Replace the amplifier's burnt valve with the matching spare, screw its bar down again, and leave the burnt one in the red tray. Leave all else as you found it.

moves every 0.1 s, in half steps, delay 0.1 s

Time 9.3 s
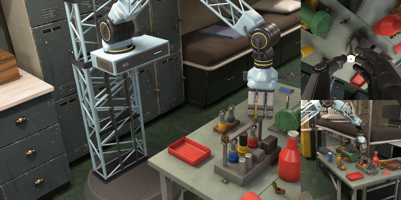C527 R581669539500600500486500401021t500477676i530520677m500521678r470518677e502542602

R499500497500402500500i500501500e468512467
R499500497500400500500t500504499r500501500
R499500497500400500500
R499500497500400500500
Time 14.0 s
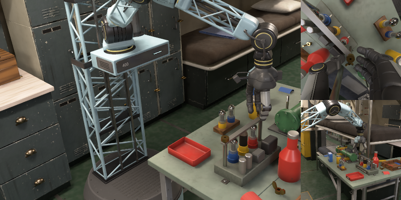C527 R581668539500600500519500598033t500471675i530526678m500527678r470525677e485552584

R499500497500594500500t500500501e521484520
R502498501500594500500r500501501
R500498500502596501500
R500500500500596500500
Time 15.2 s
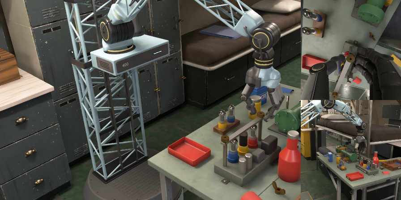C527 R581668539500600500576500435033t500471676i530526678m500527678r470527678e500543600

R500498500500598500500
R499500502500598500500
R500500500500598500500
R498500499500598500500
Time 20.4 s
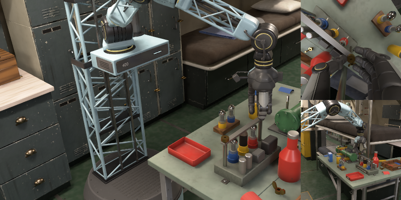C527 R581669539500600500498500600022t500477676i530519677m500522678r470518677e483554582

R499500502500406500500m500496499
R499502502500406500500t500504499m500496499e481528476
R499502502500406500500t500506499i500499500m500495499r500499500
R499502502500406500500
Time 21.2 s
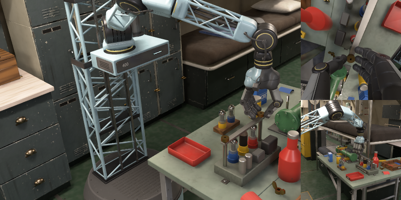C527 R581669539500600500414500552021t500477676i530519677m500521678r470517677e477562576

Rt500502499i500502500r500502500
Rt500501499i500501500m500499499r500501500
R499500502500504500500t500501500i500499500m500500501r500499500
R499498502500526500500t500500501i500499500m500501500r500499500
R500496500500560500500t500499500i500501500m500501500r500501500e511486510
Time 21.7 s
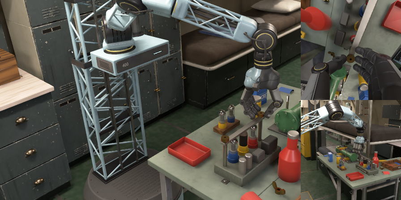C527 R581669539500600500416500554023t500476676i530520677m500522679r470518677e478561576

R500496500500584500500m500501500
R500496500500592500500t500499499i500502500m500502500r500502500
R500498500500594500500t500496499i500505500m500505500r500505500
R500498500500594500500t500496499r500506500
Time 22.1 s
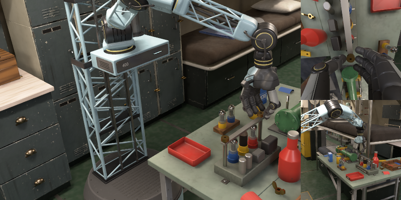C527 R581668539500600500459500591027t500474676i530521677m500524678r470520677e481556580

R500500500502596501500t500497500m500502500r500505501e519482519
R500500500500596500500t500499500i500502501r500503501
R501500498500596500500r500502501
R500498500500596500500
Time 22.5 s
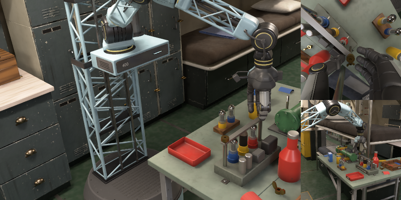C527 R581668539500600500526500597033t500471676i530526678m500527678r470525678e485552585

R502498501500596500500r500501500
R500498500500596500500
R500500500500596500500e520484522
R500498500500596500500
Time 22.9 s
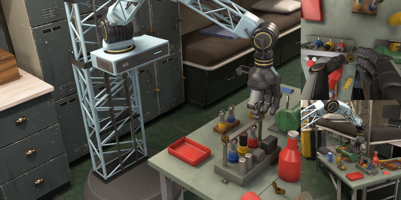C527 R581668539500600500581500558033t500471676i530526678m500527678r470526678e490548590

R498500499500596500500
R500498500500598500500
R500498500500598500500
R498498499501600498500
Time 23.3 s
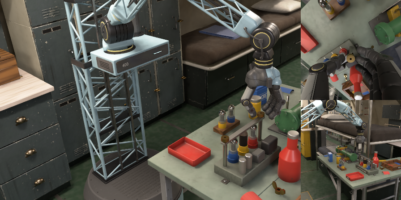C527 R581668539500600500600500492033t500471676i530526678m500527678r470526678e496544596

R498500499501600498500
R498498499500600500500
R498498499500600500500e525492525
R500500500500600500500
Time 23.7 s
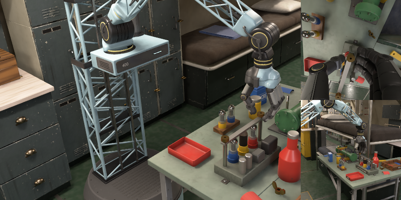C527 R581668539500600500571500429033t500471676i530526678m500527678r470526678e501542601

R499500502500600500500
R500500500500600500500
R502500501500600500500
R500500500500600500500
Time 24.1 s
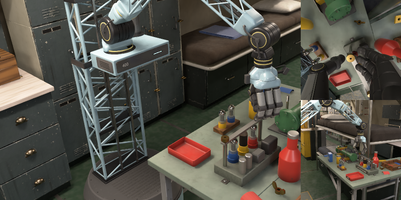C527 R580668539500600500507500400033t500471676i530526678m500527678r470526678e507541607

R499498502500600500500
R499498502500600500500
R500500500500600500500e525500522
R498502499500600500500
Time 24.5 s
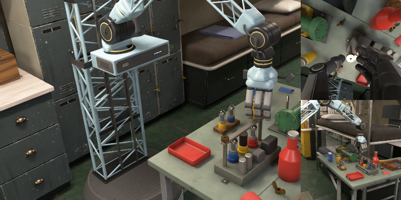C527 R580668539500600500440500420033t500471676i530526678m500527678r470526678e513540613

R498500499500600500500
R499500502500600500500
R501502503500600500500
R500504500500600500500
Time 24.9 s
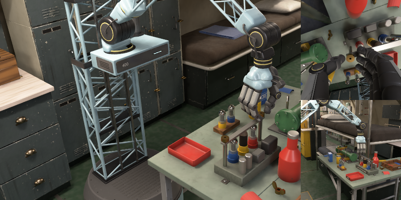C527 R580668539500600500402500480033t500471676i530526678m500527678r470526678e519541618

R500504500500586500500
R500504500500550500500
hold
R498500499
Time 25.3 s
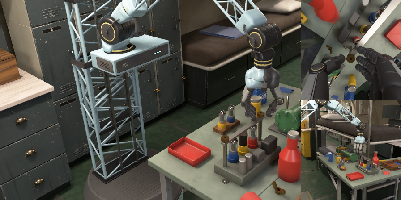C527 R580669539500600500404500527033t500471676i530526678m500527678r470526678e522542621

hold
Rt500502500i500497500m500496500r500497500
R500500500500496500500t500505500i500495500m500494500r500495500
R500500500500494500500i500495500r500495500
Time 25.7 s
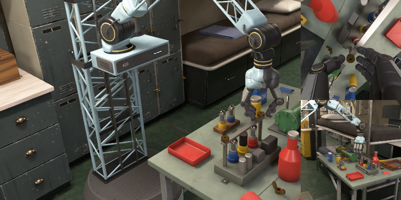C527 R580669539500600500404500528030t500472676i530525678m500525678r470525678e522542621

R500500500500494500500t500504500
R498500499500480500500t500501499i500499499m500498499r500500499
R498500499500446500500t500503498i500499499m500497498r500499499
R498500499500416500500t500506498i500498499m500495498r500498499
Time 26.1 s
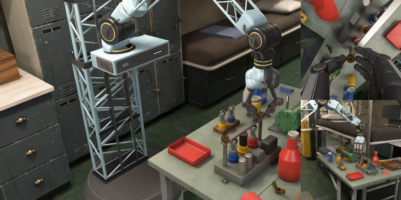C527 R580669539500600500401500516025t500474676i530521678m500522678r470521678e521542620

R500498500500402500500
R500498500500400500500i500498500r500498500
R500498500500400500500t500506499r500498500
R498498499500400500500i500498500m500496499e465496468
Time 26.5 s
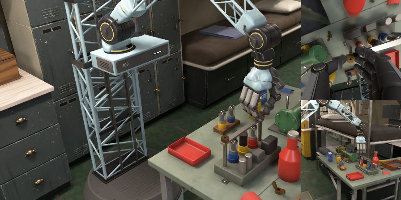C527 R580669539500600500413500450021t500476675i530519677m500521678r470519677e515541615

R500498500500400500500m500495499r500498500
R498498499500400500500i500498500m500494499
R498500499500398500500t500506498
R498500499500398500500r500499500
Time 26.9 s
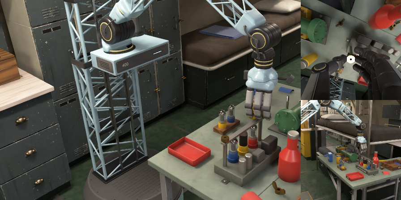C527 R581669539500600500467500406021t500477675i530517677m500521678r470517677e509541609

R498500499500400500500t500505499
R498500499501400498500t500504499m500495499
R498500499501400498500t500503499i500501500r500501500
R498500499500400500500t500502499m500496499e466510466
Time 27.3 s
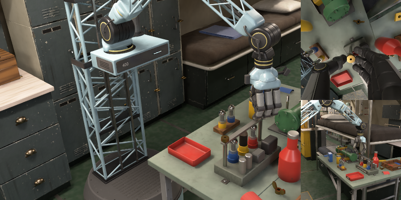C527 R581669539500600500538500407021t500477675i530516677m500521678r470517677e503542603

R500500500500400500500i500502500
R500502500500400500500t500501499r500501500
R500502500500400500500t500502500
R502500501500400500500t500504499i500499500m500495499
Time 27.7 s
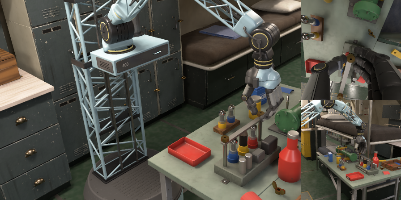C527 R581669539500600500589500455022t500476675i530518677m500521679r470518677e497544597

R502502501500400500500t500507498i500498500m500493498r500498500
R501502503500402500500m500494498
R501502503500402500500t500506498r500499500
R501502503500402500500t500504499m500495499
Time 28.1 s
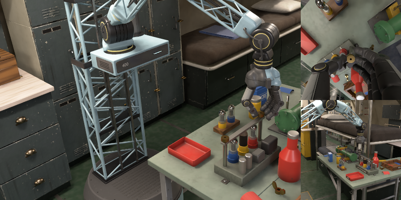C527 R581669539500600500597500523021t500477675i530517677m500521678r470517677e492547592

R502502501500404500500t500503499i500501500m500496499r500501500e473522470
R501502503499404502500t500502499r500502500
R499502502500404500500i500502500
R499502502500404500500t500502500
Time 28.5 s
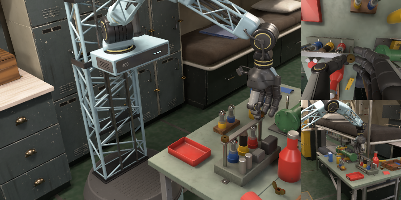C527 R581669539500600500567500574022t500476675i530517677m500521679r470517677e488550587

R499502502500404500500t500505499i500499500r500499500
R500502500500404500500t500507498i500498500m500494498r500498500e478526473
R499502502500404500500
R497502501500404500500
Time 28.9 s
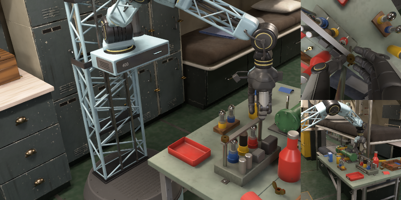C527 R581669539500600500505500600021t500476676i530517677m500521678r470518677e483554582

R499502502500406500500t500504499i500501500m500495499r500501500
R499502502499408502500t500503499m500496499e481530476
R499502502499408502500t500502499
R497502501500416500500i500501500
